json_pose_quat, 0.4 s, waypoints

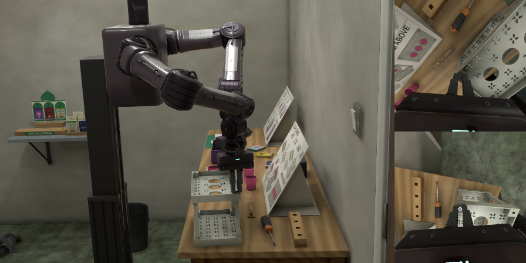R 378 -224 193, 0 0 -100, -96 -27 0, 10. L 358 11 193, 0 0 -100, -76 -65 0, 10. Base. Camera 419 -1874 787, -9 97 -23, 100 8 -5
{"right": {"position": [0.378, -0.224, 0.193], "rotation": [0.002, -0.796, 0.606, -0.002], "gripper": 0.010}, "left": {"position": [0.358, 0.011, 0.193], "rotation": [0.002, 0.907, -0.421, 0.002], "gripper": 0.010}, "base": [0.000, 0.000, 0.000]}

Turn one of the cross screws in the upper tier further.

{"right": {"position": [0.378, -0.224, 0.192], "rotation": [0.001, -0.435, 0.901, -0.001], "gripper": 0.000}, "left": {"position": [0.358, 0.011, 0.192], "rotation": [0.003, 0.618, -0.786, 0.003], "gripper": 0.000}}
